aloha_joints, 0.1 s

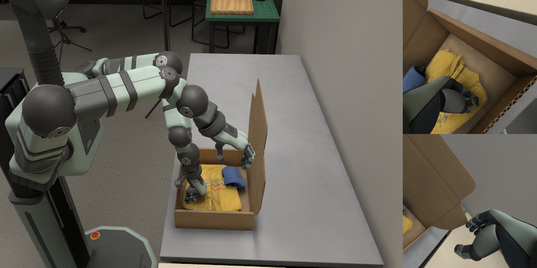R joints 154 24 42 97 51 -20 -21, 549 -174 1128, 0 0 -100, 100 1 0, 40, tips 12 13 104, 18 65 105, 3 66 105, -10 66 102. L joints 111 -7 50 92 48 -12 9, 418 -31 802, -51 0 -86, -86 -1 51, 0, tips 11 -37 104, 17 -42 106, 3 -41 105, -11 -39 102. Torso joints 691. Base. Camera 505 -791 1702, -4 78 -63, 100 5 0
[1.930, -0.122, 0.872, 1.613, 0.841, -0.213, 0.165, 0.00, 0.011, -0.037, 0.104, 0.017, -0.042, 0.106, 0.003, -0.041, 0.105, -0.011, -0.039, 0.102, 2.683, 0.415, 0.739, 1.687, 0.898, -0.355, -0.368, 0.49, 0.012, 0.013, 0.104, 0.018, 0.065, 0.105, 0.003, 0.066, 0.105, -0.010, 0.066, 0.102, 0.691, 0.000, 0.000, 0.000]

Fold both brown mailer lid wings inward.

[1.924, -0.126, 0.867, 1.600, 0.838, -0.216, 0.160, 0.00, 0.013, -0.049, 0.100, 0.017, -0.034, 0.102, 0.003, -0.038, 0.103, -0.011, -0.039, 0.102, 2.682, 0.415, 0.739, 1.686, 0.897, -0.355, -0.369, 0.49, 0.012, 0.013, 0.104, 0.018, 0.066, 0.105, 0.003, 0.066, 0.105, -0.010, 0.066, 0.102, 0.691, 0.000, 0.000, 0.000]
